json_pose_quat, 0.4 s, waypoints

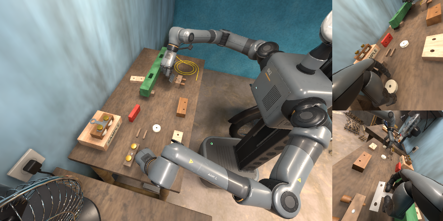R 598 -176 92, -1 0 -100, 42 91 -1, 2, tips 17 32 108, 25 56 109, 6 44 66, -13 42 58. L 652 330 25, 0 0 -100, -67 74 0, 29, tips 17 -15 123, 26 -78 125, 6 -44 74, -13 -40 66. Base. Camera 608 555 674, -1 -62 -78, -100 -6 6
{"right": {"position": [0.598, -0.176, 0.092], "rotation": [0.005, -0.214, -0.977, 0.002], "gripper": 0.002, "thumb": [0.017, 0.032, 0.108], "index": [0.025, 0.056, 0.109], "middle": [0.006, 0.044, 0.066], "ring": [-0.013, 0.042, 0.058]}, "left": {"position": [0.652, 0.330, 0.025], "rotation": [0.000, -0.358, 0.934, -0.002], "gripper": 0.029, "thumb": [0.017, -0.015, 0.123], "index": [0.026, -0.078, 0.125], "middle": [0.006, -0.044, 0.074], "ring": [-0.013, -0.040, 0.066]}, "base": [0.000, 0.000, 0.000]}

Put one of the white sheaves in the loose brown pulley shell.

{"right": {"gripper": 0.000, "thumb": [0.019, 0.037, 0.106], "index": [0.025, 0.051, 0.106]}, "left": {"position": [0.653, 0.330, 0.013], "rotation": [0.001, -0.358, 0.934, -0.002], "gripper": 0.030, "thumb": [0.017, -0.014, 0.123], "index": [0.027, -0.078, 0.125], "ring": [-0.013, -0.041, 0.067]}}
